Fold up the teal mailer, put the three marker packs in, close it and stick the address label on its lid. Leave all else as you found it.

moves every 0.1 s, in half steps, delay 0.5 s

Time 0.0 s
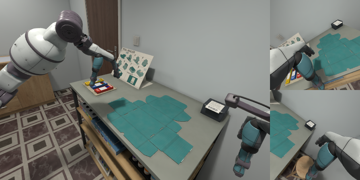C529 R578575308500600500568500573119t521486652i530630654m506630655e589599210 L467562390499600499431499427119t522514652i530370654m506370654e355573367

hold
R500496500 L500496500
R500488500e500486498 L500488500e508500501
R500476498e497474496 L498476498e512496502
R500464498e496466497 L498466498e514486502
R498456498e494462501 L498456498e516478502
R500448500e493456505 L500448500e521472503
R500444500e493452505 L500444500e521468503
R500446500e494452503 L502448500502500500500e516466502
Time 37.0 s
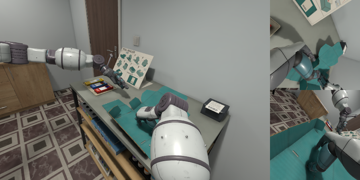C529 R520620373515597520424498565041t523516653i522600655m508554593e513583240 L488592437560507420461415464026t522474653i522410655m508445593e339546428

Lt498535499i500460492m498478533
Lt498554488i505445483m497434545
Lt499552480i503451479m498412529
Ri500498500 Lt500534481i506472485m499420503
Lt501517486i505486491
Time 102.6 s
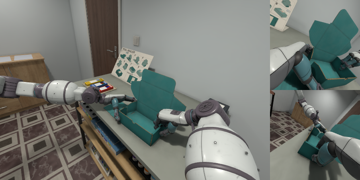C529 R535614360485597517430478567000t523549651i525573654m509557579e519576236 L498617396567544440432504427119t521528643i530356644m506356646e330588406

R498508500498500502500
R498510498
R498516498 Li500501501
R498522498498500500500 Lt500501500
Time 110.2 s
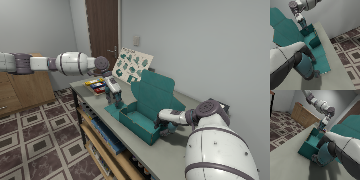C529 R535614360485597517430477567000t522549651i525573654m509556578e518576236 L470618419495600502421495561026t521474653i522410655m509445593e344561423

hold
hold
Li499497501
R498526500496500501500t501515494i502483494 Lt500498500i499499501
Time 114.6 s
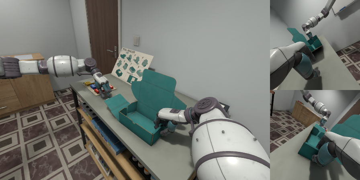C529 R535614360485597516430478568000t521548652i524573654m509556579e525563232 L455615436526594477430534562023t521472653i522412655m509445593e326565419

hold
hold
L513510492493502491500
L524516481485504482500
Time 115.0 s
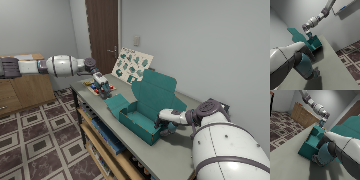C529 R535614360484597517430477568000t521548652i524573654m509556579e525563233 L454616436525594477430534562023t521472653i522412655m509445593e326566419

L531506474481504482500
L533482475484502484500
L531462476490500489500
L531456474493500493500
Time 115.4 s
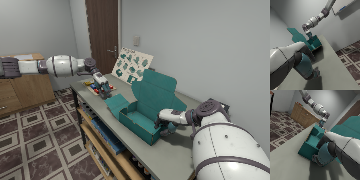C529 R535614360484597517430477568000t521548652i524573654m509556579e525563233 L454616436526594477430534562023t521472653i522412655m509445593e326567419

L536448469495500495500e509490507
L545448462
L554450454500500500500
L564452447502500502500i500498500
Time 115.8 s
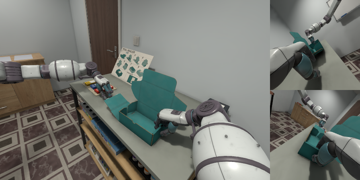C529 R535614360484597517430477568000t521548652i524573654m509556579e525563232 L461614430536587466436550559023t521472653i522412655m509445593e329572416

L569462440503500504500
L572470438503500504500e545492508
L572478438503498504500
L570486438
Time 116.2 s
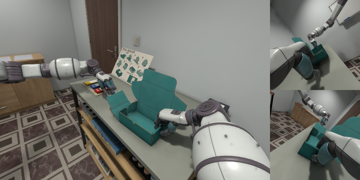C529 R535614360484597517430477568000t521548652i524573654m509556579e525563233 L468603423539585464438553558022t521472653i522413655m509445593e332571418

L569510440
L563534445
L547556461502500502500e536522485
L529566474507500505500i499497501e525512491
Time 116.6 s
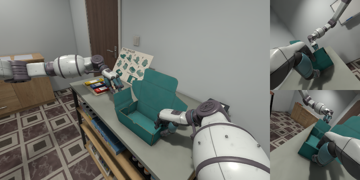C529 R535614360484597517430477568000t521548652i524573654m509556579e525564232 L482595411537586465437550559023t521472653i522412655m509445593e342569419

L516562484516500516500e525488505
L511548489526500529500
L513532490536500542500
L515526490543500547500
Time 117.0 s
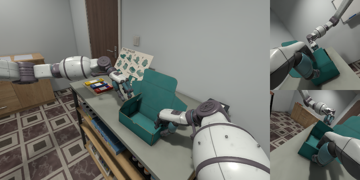C529 R535614360484597517430477568000t521548652i525573654m509556579e525563233 L494598399536587466436550559022t521472653i523414654m509445593e352573417

L515520492542500545500
R500520498 L511514494535500538500i500502500
L508508499521500521500
L504504501507500509500
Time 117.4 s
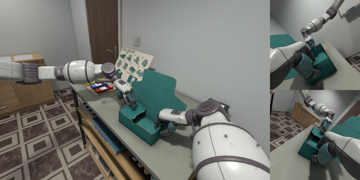C529 R535614360484597517430477568000t521548652i524573654m509557579e525563233 L497609396523595478430532564024t521472653i522410655m509445593e359567419

Li500502499
hold
Li500503499
L500502502502500502500t500497500i500501500
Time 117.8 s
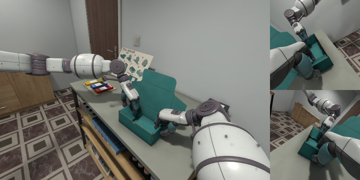C529 R535614360484597517430477568000t521548652i524573654m509557579e525563233 L498613395495600504427493568024t521472653i522410655m509445593e373557421

L497502504505500505500t500496500
L497502504507500507500i500501500e507482505
L499504504507500507500t500497500i500501500
L499502504505500507500t499497500
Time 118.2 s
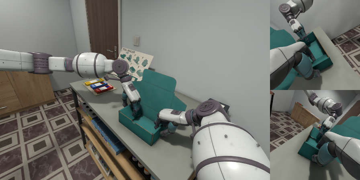C529 R535614360484597517430477568000t521548652i524573654m509557579e525563233 L498613395493600506427491568024t521472653i522410655m509445593e373557421

L499502504505500505500
L497502506t500497500
L495504507t500497500
L495504507
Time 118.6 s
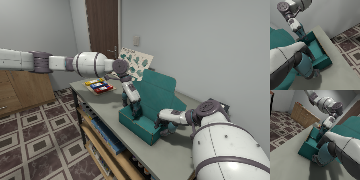C529 R535614360484597517430477568000t521548652i524573654m509557579e525563233 L497613396490599509427487567021t522468653i522408655m509445593e374555422

Lt500498500
Lt500498500
Lt500498500
L500502502t500498500
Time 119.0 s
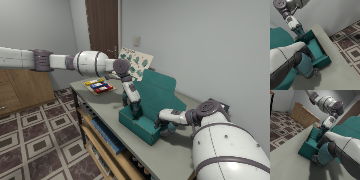C529 R535614360484597517430477568000t521548652i524573654m509557579e525563233 L496613397488599512428483567019t521465653i521406655m509445593e375554422

Lt500498500
Lt500498500
Lt500498500
Lt500498500
Lt500498500
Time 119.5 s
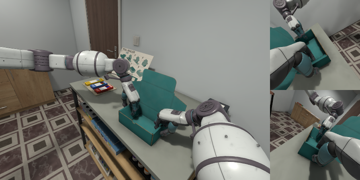C529 R535614360484597517430477568000t521548652i524573654m509557579e525563233 L495613397488599512428483567014t522461653i521406655m509445593e374554422

Lt500498500
hold
Lt499498500
hold
Lt500498500
Lt500498500
Lt500501500i500504499
Lt500497499i501509499m500500498
Lm500500497
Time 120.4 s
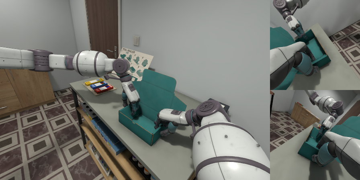C529 R535614360484597517430477568000t521548652i524573654m509557579e525563233 L495613397488598512428483567010t521456653i521406655m509445593e374554422

Lm500500497
Lt501495499i501506499m500500497
L502502502498500500500t501494498i501507499
L501502504491500491500t501493498i501507499m500500497
L497502504481500480500t501493498i501508499
L495504507474500473500t501492498i501507499m500500498
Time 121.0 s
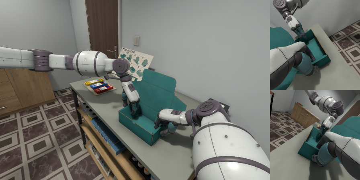C529 R535614360484597517430477568000t521548652i524573654m509557579e525563232 L495613397488598512428483567007t521455653i522410655m509445590e374554422

L495504509472500471500t501491497i501508498m500500498
L495504509474500471500t501490497i501508498
L497504506476500473500t501490497i501509498
L497504506476500475500t501490497i501510498m500500499
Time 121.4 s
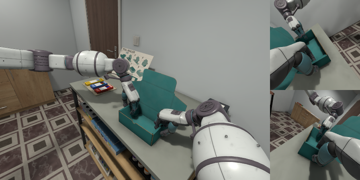C529 R535614360484597517430477568000t521548652i524573654m509557579e525563232 L495613397491599508427488567004t522454652i522413654m509445587e370556422

L499504506479500477500t502490497i502511498m500500498e466534486
L501506504486500486500t502489496i502512497
L502504502t502488496i502513497m500500498
Lt502488496i502515496
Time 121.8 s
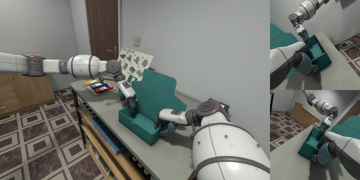C529 R535614360484597517430477568000t521548652i524573654m509556579e525564232 L494613398511599490428515567000t522451651i523415654m509445585e359565420

Lt502487495
Lt502486495i502516496m500500499
L506500497507500507500
L507500495514500516500t502484494i502518495m500499498
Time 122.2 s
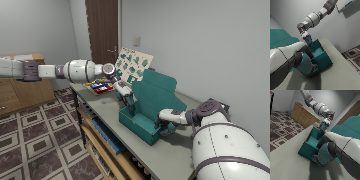C529 R535614360484597517430477568000t521548652i524573654m509556579e525563232 L494613398523595478431532564000t522450651i523416654m509445583e355570419

L511498492521500523500
L511500492524500527500t503481493i503519495m500499498
L511500492526500529500
L511502492526500529500
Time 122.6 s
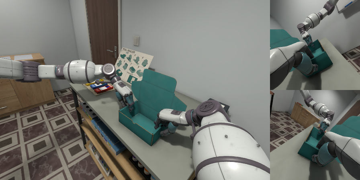C529 R535614360484597517430477568000t521548652i525573654m509556579e525563232 L494613398522595479430530565000t522450651i523416654m509445582e355569419

L509504495526500527500t503478491i502515496
L508504497521500523500e547464504
L502506500507500507500e514484502
L499508504490500489500
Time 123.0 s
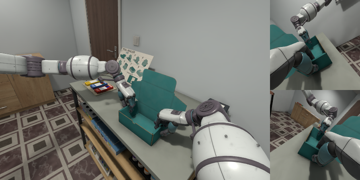C529 R535614360484597517430477568000t521548652i524573654m509556579e525563233 L495612398505600495427507568000t522452653i523419654m509444579e364561422

L495508507479500479500t503475490i502513497
L493508509474500475500
L495508509474500473500
L497508506476500473500t503478491i502516495m500500499
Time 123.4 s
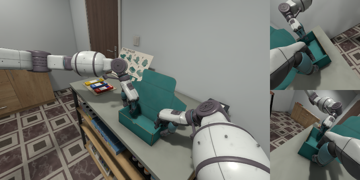C529 R535614360484597517430477568000t521548652i524573654m509557579e525563233 L495612397492599508427489568001t522454653i523420653m509444579e371555422

L497506506478500475500
L499506506479500479500t503481493
L501506504481500482500
L501506504486500486500
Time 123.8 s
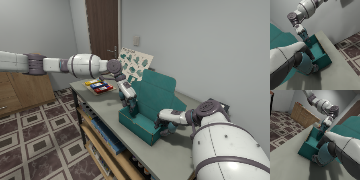C529 R535614360484597517430477568000t521548652i524573654m509556579e525563232 L494612398509599491427513567000t522451652i523418654m509444579e361562421

hold
hold
hold
L506502499500500502500e501492506
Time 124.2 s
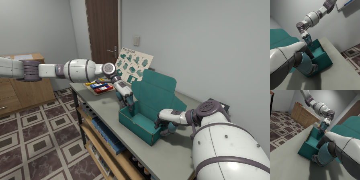C529 R535614360484597517430477568000t521548652i525573654m509556579e525563232 L494613398524595477431533564000t522449652i523417654m509444578e355570418

L508502497505500505500t502488496i502514496
L509500495512500513500t502492497i501511497
L511500492519500520500t502494498i501508498
L513502492524500525500t502496499i501505499
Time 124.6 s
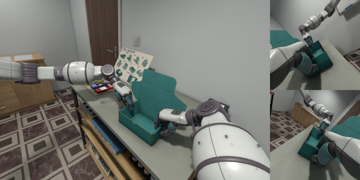C529 R535614360484597517430477568000t521548652i525573654m509556579e525563232 L494613398527593475432536563000t522449651i523416654m509444578e354572417

L513502492526500529500t501496499i500503499
L511504492526500529500t501496499i500501500
L513506490526500529500t501496499e557454506
L511508492524500529500t501496499i499500500m500500501e559456504
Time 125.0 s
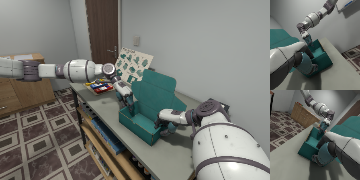C529 R535614360484597517430477568000t521548652i525573654m509556579e525563232 L494613398519597483429525566000t522451652i523417654m509444578e357567420

L511506492524500525500t501496499
L507506495514500516500m500501502
Li500501500m500501502
hold
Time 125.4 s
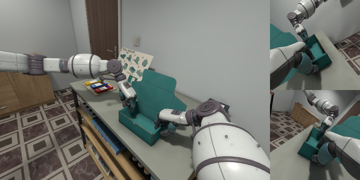C529 R535614360484597517430477568000t521548652i525573654m509556579e525563232 L495613397499600501427499568002t522453653i523417654m509444578e367558422

L504504501t501495499m500500502
R498520500 Lt501491498i500502500
Lt502484495i501509498m500500502
Lt503476491i502517496m499500500
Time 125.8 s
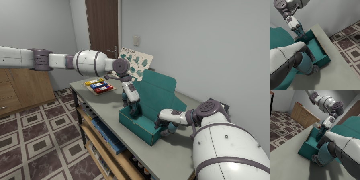C529 R535614360484597517430477568000t521548652i525573654m509556579e525563232 L495613397487599511428483567004t522455653i523416654m509445580e375553422

Lt503475490i503518495m500500498
Lt503475490i503518495
Lm500499497
Lt503476491
hold
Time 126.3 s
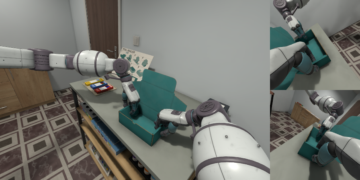C529 R535614360484597517430477568000t521548652i525573654m509556579e525563232 L495613397487599511428483567003t523454653i523417654m509445583e375553422

hold
L501504504493500493500
L497504506486500484500
L493504509479500477500
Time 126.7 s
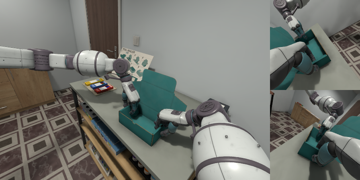C529 R535614360484597517430477568000t521548652i525572654m509556579e525563232 L495613397487599511428483567002t523453653i523417654m509444579e375553422

L495504509476500475500
L495504509476500475500
L495502507476500475500
L497502506476500473500
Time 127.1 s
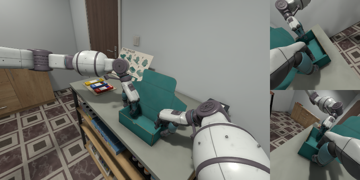C529 R535614360484597517430477568000t521548652i525573654m509556579e525563232 L495613397492599507427490568001t523452653i523417654m509444579e371555422

L497504506476500473500
L497504506479500477500e466536486
L499504506481498480500t502483493i502517495
hold
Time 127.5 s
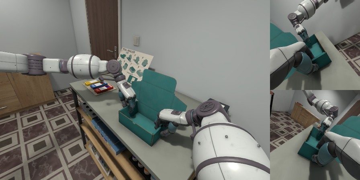C529 R535614360484597517430477568000t521548652i525572654m509556579e525563232 L494613398510599491428513568000t523448652i523418654m509444579e361562421

L502504502493500495500
L502500502498500498500
L502504502
hold
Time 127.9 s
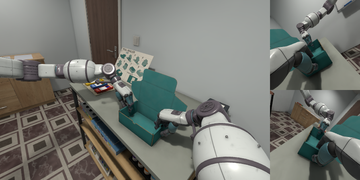C529 R535614360484597517430477568000t521548652i525572654m509556579e525563232 L494613398525594477431534564000t523446651i523419654m509444579e354570419

Lt502487495i502515495
L502502500500500502500t501491497i501512497
L504500497505500505500t501494498i501509498
L505500495512500515500t501496498i501507498
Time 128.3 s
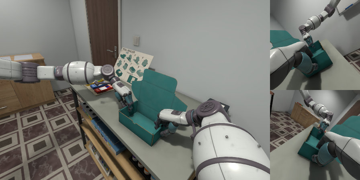C529 R535614360484597517430477568000t521548652i525572654m509556579e525563232 L494613398527593475432537563000t523446651i523419654m509444579e353571418

L509500493517500522500t501497499i501505499
L511500492522500525500t501497499
L511502492524500525500t501497499i500502499
L511502492524500525500i500501499e546454512
L509504493521500523500i499500500
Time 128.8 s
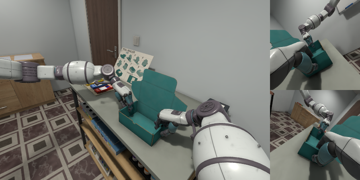C529 R535614360484597517430477568000t521548652i525572654m509556579e525563232 L494613398525594478431533564000t523447651i523419654m509444579e355568419

L507502495514500516500
Lt499496499i500501500
hold
Lt499495499i500502500
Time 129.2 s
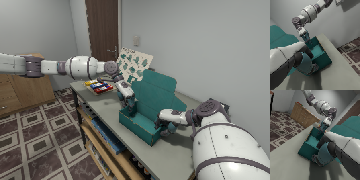C529 R535614360484597517430477568000t521548652i525572654m509556579e525563232 L494613398508599493427511567000t523450652i523420654m509444579e363560422

Lt500492498i500504499
Lt501485495i501511497m500501502
Lt502479492i503516495m500501501
hold
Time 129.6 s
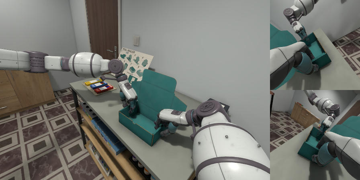C529 R535614360484597517430477568000t521548652i525572654m509556579e525563232 L494613397499600501426498568000t522451652i523420654m509444579e367557423

Lt502478492i502517495m500499499
Li502517495
L504504499498500500500
L502504502493500493500i502514495
L501504504486500486500
L497506504481500480500t502480491
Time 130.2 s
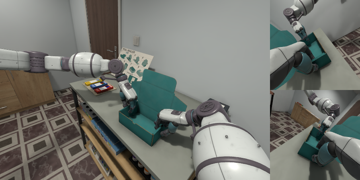C529 R535614360484597517430477568000t521548652i525572654m509556579e525563232 L494613397499600501426498568000t522449652i524422653m509445580e367556423

L497504506479500479500
L497504506479500477500
L497504506479500477500
L499504504486500484500
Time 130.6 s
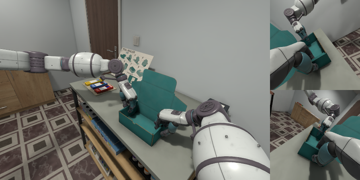C529 R535614360484597517430477568000t521548652i525572654m509556579e525563232 L494613398502600499426502568000t522448652i524424653m509444579e364558422

hold
L502502502t503483493i503517494
hold
hold
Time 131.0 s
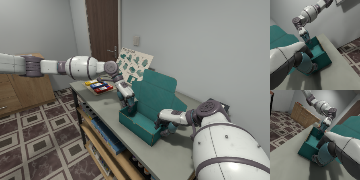C529 R535614360484597517430477568000t521548652i525572654m509556579e525563232 L494613398517597485428522566000t522447651i524423654m509444579e356566420

L504506499500500502500
L506512499503500506500
L506514497505500507500
L506518497505500507500e513488504
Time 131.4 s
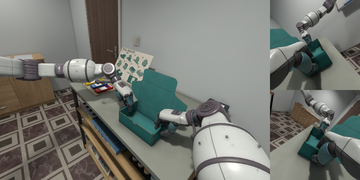C529 R535614360484597517430477568000t521548652i525572654m509556579e525563232 L494613398521596481430529565000t522446651i524422654m509443579e355567420

L506524497503500506500
L506530497
L506534497
L506538497
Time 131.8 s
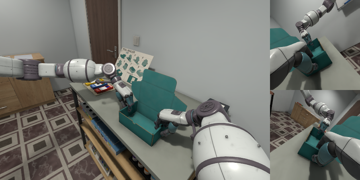C529 R535614360484597517430477568000t521548652i525572654m509556579e525563232 L494614398519597483429526566000t522446651i524422654m509444579e356566420

L508542497
L508546497
hold
hold
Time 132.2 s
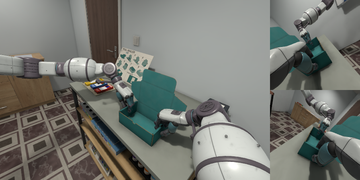C529 R535614360484597517430477568000t521548652i525572654m509556579e525563233 L494614398518597485429523566000t522446651i524422654m509443578e357565420

L506538497
L506532497
hold
hold
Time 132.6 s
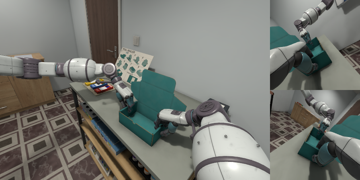C529 R535614360484597517430477568000t521548652i524572654m509556579e525563233 L494614398519597485429524566000t522446651i524423654m509443578e357566420

R498522502 L507524495t501491497i501508498
R499526504 L507518495t501500500i500501500
R499528504 L508512497t500501500i500499500
R497530504 L506508497m500499500
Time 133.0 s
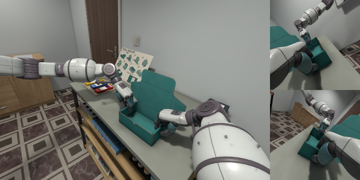C529 R535614360484597517430477568000t521548652i524572654m509556579e525563232 L494614398519597485429524566000t522446651i524422654m509443578e357566420

R497532504 L506504497t500499500i500499500
L506502499t501499499i500498500
R496532503 L504500499t501503499i499495500m500500501
L504496501t501513500i499490501m500502507
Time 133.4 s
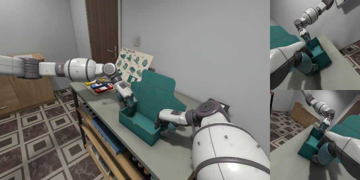C529 R535614360485597517430477568000t521548652i524572654m509556579e525564232 L494614398518597485428523566000t522449652i524422654m509444578e357565420

L502476502t500524500i498487500m500503509
L501452506498500500500t500524500i499486500m500500507
L494424513493498493500t500517501i499487500m500500507e480474515
Re499502508 L485410520486496484500t499511501i499488500m500501506e459482511
